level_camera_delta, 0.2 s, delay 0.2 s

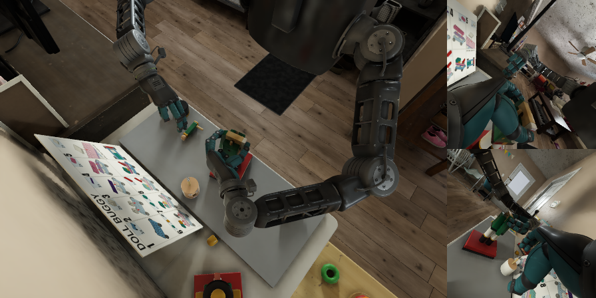R -137 625 430, 12 92 -37, 63 -36 -69, 74, tips 15 2 124, 24 91 126, 6 91 126, -10 40 66. L 34 614 360, 41 22 88, 91 -1 -42, 65, tips 14 -5 124, 24 -83 125, 7 -86 125, -10 -43 56. Base. Camera 817, 1 88 48, 100 -2 0

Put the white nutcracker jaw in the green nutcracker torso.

R500500500500500500501t500499501i500500500m500500500r500500500 L499510501500500500485t503470497i499514499m500513498r500500500
